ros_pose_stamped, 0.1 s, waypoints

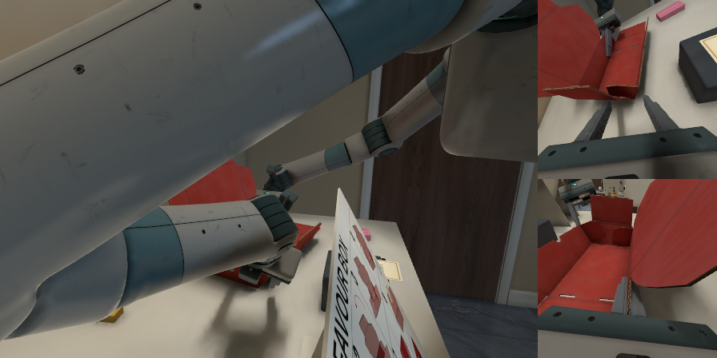R 611 -128 19, -13 88 -46, 99 11 -6, 3. L 423 89 57, 50 -56 -66, -86 -39 -32, 74. Base. Camera 55 575 393, 55 -80 -23, -82 -57 2
right_pose: {position: {x: 0.6108, y: -0.1275, z: 0.0186}, orientation: {x: -0.581, y: -0.628, z: -0.326, w: 0.402}}
right_gripper: {position: 0.0026}
left_pose: {position: {x: 0.4229, y: 0.0892, z: 0.0571}, orientation: {x: 0.729, y: -0.547, z: 0.403, w: 0.083}}
left_gripper: {position: 0.0739}
base: {forward: 0.0000, left: 0.0000, turn_left: 0.000}

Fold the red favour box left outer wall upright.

right_pose: {position: {x: 0.6083, y: -0.1282, z: 0.0026}, orientation: {x: -0.586, y: -0.625, z: -0.327, w: 0.399}}
right_gripper: {position: 0.0000}
left_pose: {position: {x: 0.4409, y: 0.0709, z: 0.0624}, orientation: {x: 0.661, y: -0.608, z: 0.438, w: 0.038}}
base: {forward: 0.0000, left: 0.0000, turn_left: -0.001}
